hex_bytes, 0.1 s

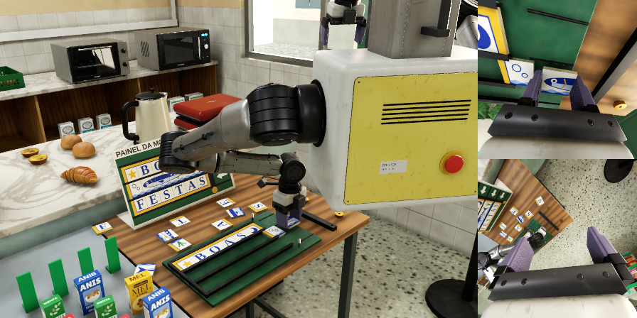R 302 153 1274, -2 98 20, 99 0 12, 94. L 138 661 1091, -1 100 0, 75 0 66, 49. Base. Camera 697, -1 39 92, 100 2 0

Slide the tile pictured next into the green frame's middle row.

8008008008008008000007F67FF833800800800943800800800
